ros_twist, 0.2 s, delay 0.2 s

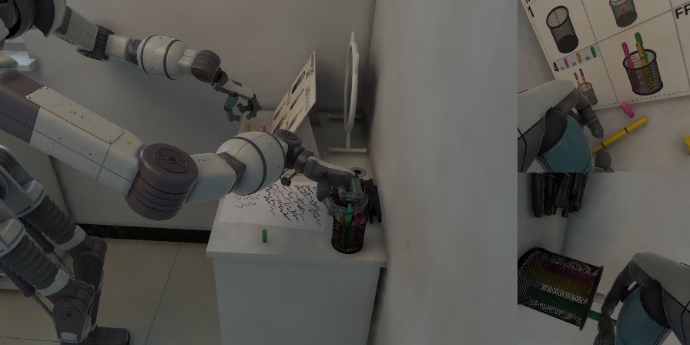R 864 -203 126, 15 -94 -29, 99 14 4, 0, tips 24 45 133, 28 69 135, 9 56 80. L 612 447 49, 0 0 -100, -94 -35 0, 10, tips 24 -37 133, 26 -80 135, 9 -54 92. Base. Camera 612 -1067 864, 3 82 -57, 100 -5 -2

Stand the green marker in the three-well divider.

right_twist: {linear: {x: -0.001, y: 0.000, z: -0.003}, angular: {x: 0.00, y: 0.00, z: 0.00}}
right_gripper: {position: 0.000}
right_thumb: {thumb_x: 0.000, thumb_y: 0.000, thumb_z: 0.000}
right_index: {index_x: 0.000, index_y: 0.000, index_z: 0.000}
right_middle: {middle_x: 0.000, middle_y: 0.000, middle_z: 0.000}
left_twist: {linear: {x: 0.000, y: 0.000, z: 0.000}, angular: {x: 0.00, y: 0.00, z: 0.00}}
left_gripper: {position: 0.010}
left_thumb: {thumb_x: 0.000, thumb_y: 0.000, thumb_z: 0.000}
left_index: {index_x: 0.000, index_y: 0.000, index_z: 0.000}
left_middle: {middle_x: 0.000, middle_y: 0.000, middle_z: 0.000}
cmd_vel: {linear: {x: 0.000, y: 0.000}, angular: {z: 0.00}}
